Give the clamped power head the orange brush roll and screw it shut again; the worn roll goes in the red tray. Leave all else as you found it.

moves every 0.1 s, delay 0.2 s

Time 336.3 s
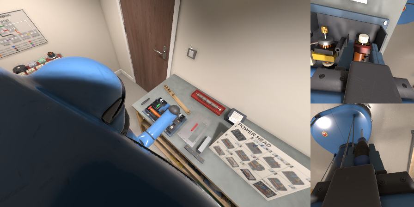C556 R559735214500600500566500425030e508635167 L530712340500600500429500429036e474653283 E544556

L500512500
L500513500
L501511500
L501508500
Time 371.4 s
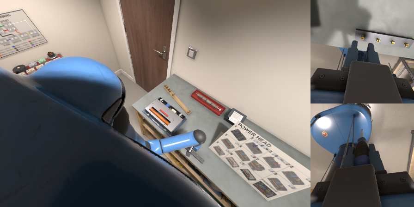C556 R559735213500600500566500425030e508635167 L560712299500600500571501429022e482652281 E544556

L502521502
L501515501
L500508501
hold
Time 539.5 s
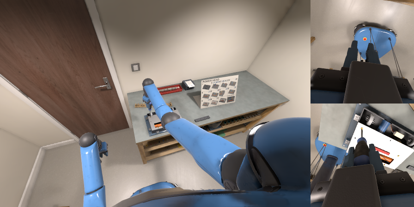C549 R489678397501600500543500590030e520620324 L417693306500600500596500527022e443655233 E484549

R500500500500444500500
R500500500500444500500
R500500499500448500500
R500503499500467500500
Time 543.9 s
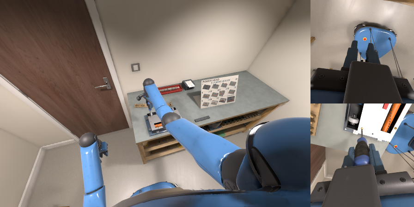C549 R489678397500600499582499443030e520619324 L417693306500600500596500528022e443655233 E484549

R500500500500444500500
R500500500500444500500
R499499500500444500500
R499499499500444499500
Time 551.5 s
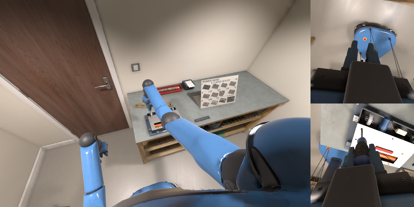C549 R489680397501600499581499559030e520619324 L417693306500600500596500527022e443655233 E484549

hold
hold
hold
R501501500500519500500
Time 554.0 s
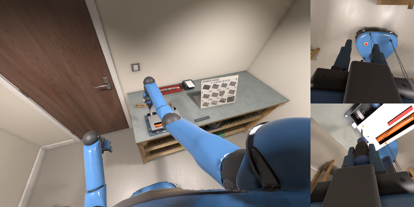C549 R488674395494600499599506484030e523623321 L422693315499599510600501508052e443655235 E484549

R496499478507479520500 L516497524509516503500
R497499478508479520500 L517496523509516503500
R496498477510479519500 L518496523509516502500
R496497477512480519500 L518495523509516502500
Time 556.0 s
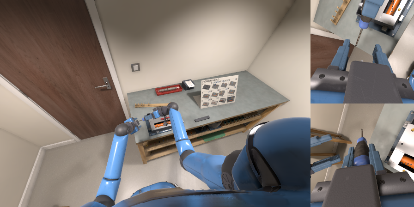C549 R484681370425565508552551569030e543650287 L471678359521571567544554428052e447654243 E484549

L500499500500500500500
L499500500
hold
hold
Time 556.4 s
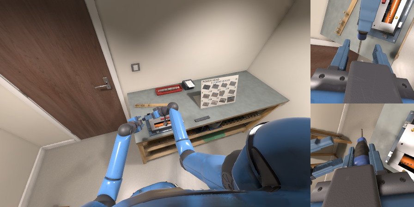C549 R484681370425565508552551569030e543650287 L474676361523569569540558429052e448654243 E484549

hold
L503509509
L506518518
L508520521
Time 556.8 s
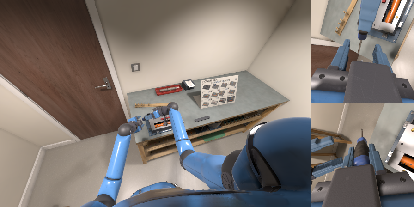C549 R484681370425565508552551569030e543650287 L474678362523569568540558429052e448654245 E484549

L507519519
L506517516
L505513512
L502506506
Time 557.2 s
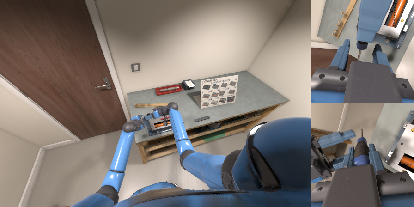C549 R484681370425565508552551569030e543650287 L477687370523569568540557429052e450652252 E484549

hold
hold
L500500499500500500460
L500500499500500500460
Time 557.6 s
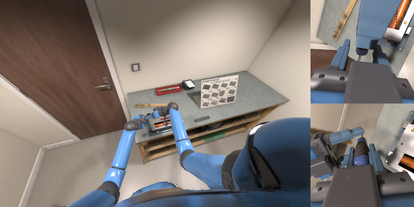C549 R484681370425565508552551569030e543650287 L478689372523569569540558429052e450651254 E484549

L501500500500500500460
hold
L500500500500500500460
hold
hold
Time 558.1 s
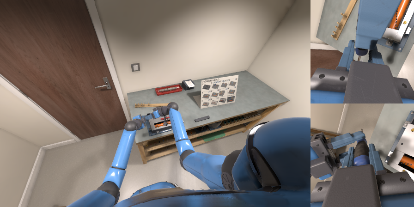C549 R484681370425565508552551569030e543650287 L478689372523569569540558429027e450651254 E484549

hold
hold
hold
R500499500500500500516
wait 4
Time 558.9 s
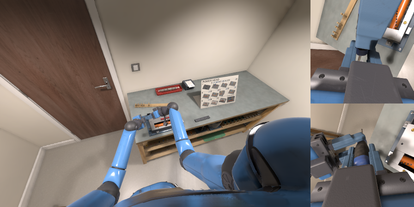C549 R484681370425565508552551569042e543650287 L478689372523569568540557429027e450651254 E484549

hold
R507495499
R519485497
R527477496
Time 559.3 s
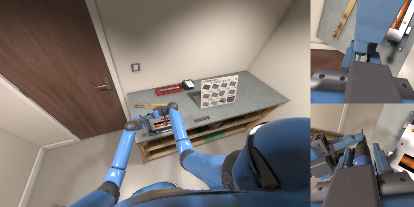C549 R485680370425565508552551569046e543650287 L478689372523569568540558429027e450651254 E484549

R529475496
R528475497
R528476497 L500499499
R522481498
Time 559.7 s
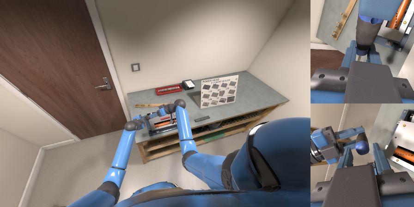C549 R498670369425565509552551569046e547651286 L478689372523569569540558429027e450651254 E484549

R510491499
hold
hold
hold
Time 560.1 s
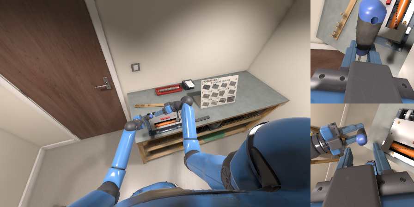C549 R503665368425565508552551569046e548650287 L478689372523569568540558429027e450651253 E484549

hold
E502500
E515498
E541496
E573494
E604491
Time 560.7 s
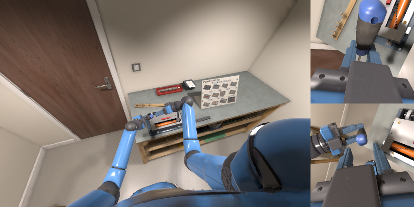C549 R508665368425565511554551567046e550650285 L483689373525569568537558427027e451652255 E486549

E628489
E643488
E648488
E640488
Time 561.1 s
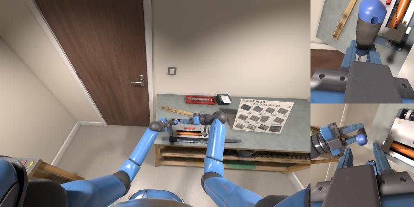C547 R568666350437565543578551537046e569651257 L547690366552569550502558418027e467652274 E512547

E622490
E595492
E560495
hold
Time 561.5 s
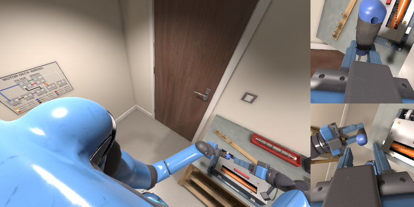C544 R624667291472565570585551487046e573652213 L615691315571569512456558431027e497653284 E546544

hold
hold
hold
hold
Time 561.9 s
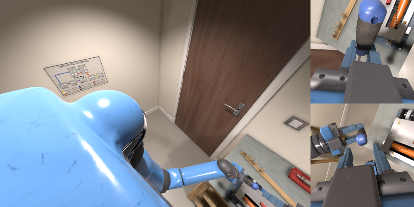C543 R632667272483565574582551474046e570653202 L627691297572569501446558439027e505654284 E555543

hold
R490521494496504502500 L498501515495494501500
R481541489492508505500 L496502529491487503500
R476548486491510506500 L495503534490484503500
R474546484490509505500 L494502534490484502500
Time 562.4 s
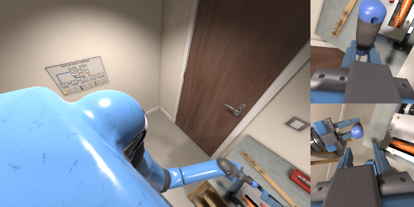C543 R628676269485569571578552466046e563654200 L626692303570571503451552430027e506653286 E555543

R473545482489509504500 L493502533490485502500
R473543480489509504500 L492502533490484502500
R471541478490508503500 L491503533490484502500
R470539476490507503500 L491503532490484502500
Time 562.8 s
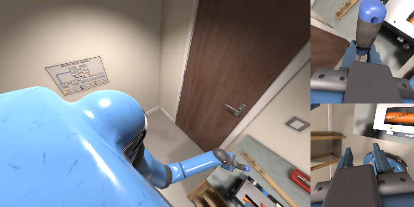C543 R616697261489578561568550447046e549657195 L623693318567574508468538413027e508652289 E555543

R469538474489507502500 L490502532491484502500
R468536473489506502500 L488502532491484502500
R466533471489506502500 L487502531490484501500
R466531469489506501500 L487502531490484501500
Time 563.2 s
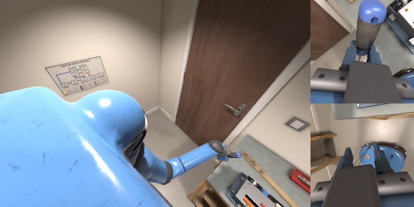C543 R603714250492587549560543433046e534657189 L619694332562577512490524403027e509652293 E555543

R466529468489505500500 L487501530491484501500
R465527467489504500500 L486501530492484500500
R464524465488504500500 L485502529491484500500
R464521464488504500500 L484502529491484501500
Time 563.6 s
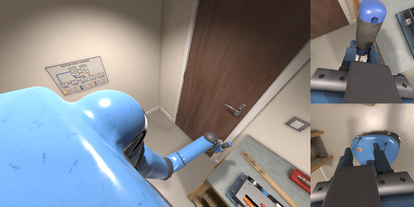C543 R587727236494594534554532422046e520655182 L613695345558580516514509401027e509651297 E555543

R464519463489503499500 L483501529491483501500
R464517461489502499500 L483501528491483500500
R464514460489501499500 L482501527492484500500
R464511459489501498500 L481502527492484500500
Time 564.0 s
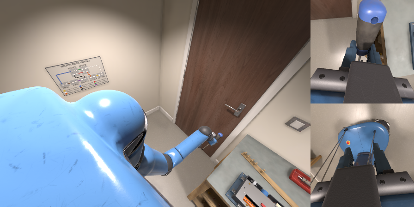C543 R572735219496598518551517415046e507649174 L606696358553583518539495408027e509650301 E555543

R464508459489500498500 L480501527491483500500
R467506461490500498500 L480500526491483500500
R480503476 L480501525492483500500
R494500492498500499500 L479501525492484499500
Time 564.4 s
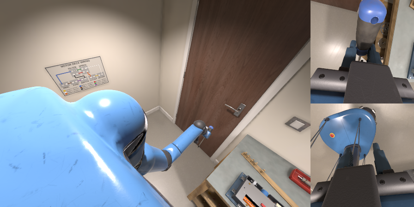C543 R556739201499600502550502414046e496641167 L597697370548585520561484422027e509649306 E555543

L478501525492484499500
L478501524492483500500
L478501523492483499500
L477500522492483499500
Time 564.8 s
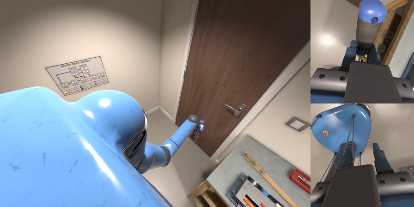C543 R555739199500600500550500414046e494640166 L587698381544587521578474443027e507648310 E555543

L475500521492483499500
L477500519493484499500
L486500512496491500500
L495499504499497500500
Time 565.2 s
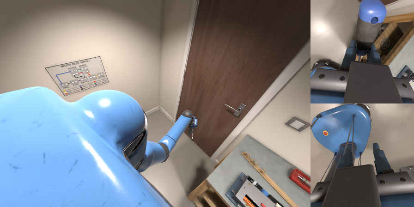C543 R555739199500600500550500414046e495640166 L577698390541589521589467468027e505647314 E555543

hold
hold
hold
hold
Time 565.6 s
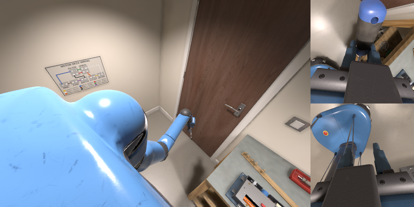C543 R555739199500600500550500414046e494640166 L576698391540589521590467471027e505647315 E555543

L489500508497493500500
L478500517493485499500
L474500520492483499500
L473500519493483499500
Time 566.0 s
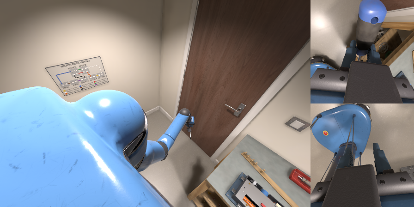C543 R555739200500600500550500414046e494640166 L571698395538590521592465482027e504646317 E555543

L472500517493483499500
L472499517493483498500
L472499516493483498500
L472499515493483499500
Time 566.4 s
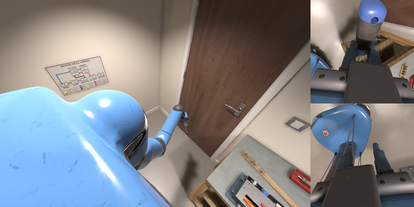C543 R555739199500600500550500414046e495640166 L559698403535592520592463511027e501645320 E555543

L472499515493483499500
L472499514493482498500
L471499513493482498500
L470499512493483499500
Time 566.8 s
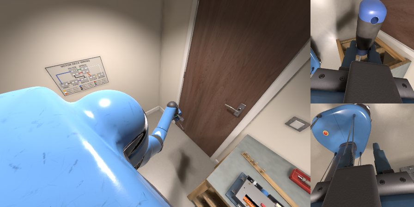C543 R555739199500600500550500414046e494640166 L547698409532593519584463539027e497644324 E555543

L470498511493483499500
L471498511494483498500
R500500500 L470499510494483498500
L470499509493483499500
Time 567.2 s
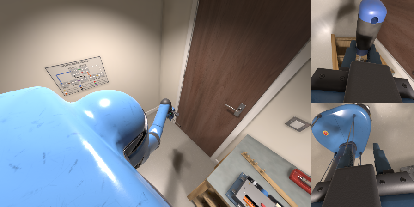C543 R555739199500600500550500414046e495640166 L534697415530594517570466563027e493643328 E555543

L470498508493483499500
L469498508494482499500
L469498507494482498500
L469498506494483498500
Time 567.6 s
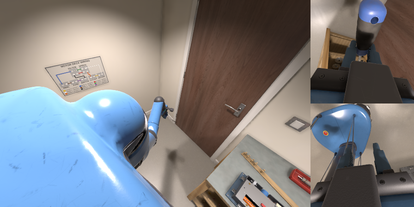C543 R555739199500600500550500414046e495640166 L520697418527595515549473583027e489642331 E555543

L469498505493483498500
L469498504493483498500
L469497504494483498500
L469498503494482499500
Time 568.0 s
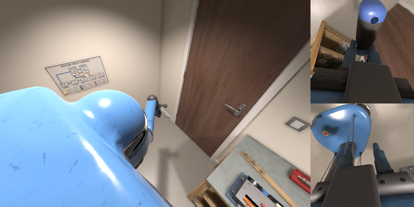C543 R555739199500600500550500414046e495640166 L506696421527595513524480595027e484640334 E555543

L469498502494482499500
L469497501494483498500
L469497500494483498500
L468497500494482498500
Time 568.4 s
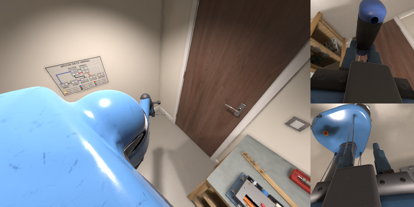C543 R555739199500600500550500414046e495640166 L493696422526596511497489599027e478639335 E555543

L469497499494482498500
L472497498494484499500
L482498499496491499500
L494499500499497500500
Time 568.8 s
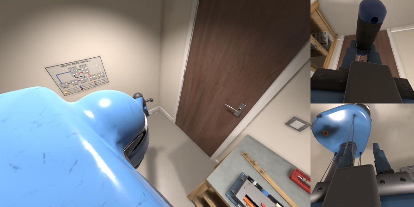C543 R555739199500600500550500414046e495640166 L479695421526596509471499596027e473638337 E555543

hold
hold
hold
hold
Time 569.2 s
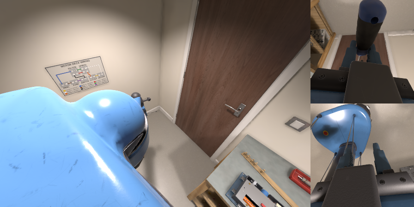C543 R555739199500600500550500414046e495640166 L478695422526596509468500595027e472637337 E555543

R500500500
hold
hold
B501498497
B505493488
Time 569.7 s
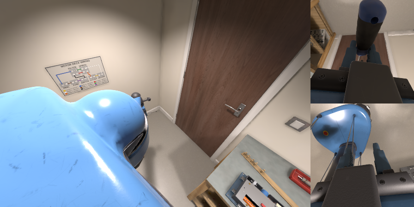C543 R555740200500600500550500414046e495640166 L478695422526596509468500595027e472637337 E555543

R501501499 B511485475
B516477463
B520470452
B523464442
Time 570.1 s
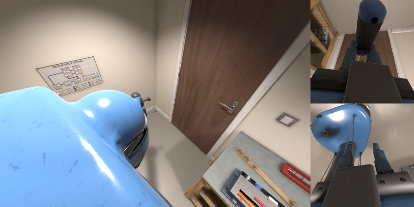C543 R556739199501600500550499414046e497640165 L479695421527596509468500595027e475637336 E555543

B526459434
B527456429
B528454427
B528454426
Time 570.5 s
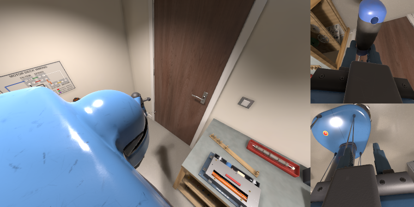C543 R555740199500600500550500414046e494640165 L478695421526596509468500595027e472637336 E555543

L499498498 B527455427
B526458432
B524463440
B521468448
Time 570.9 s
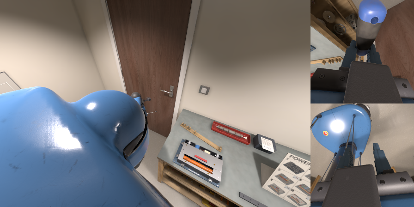C543 R554740199500600500550500414046e494640166 L477694421526596509468500595027e471637337 E555543

B516475459
B511483471
B506491484
B504497493
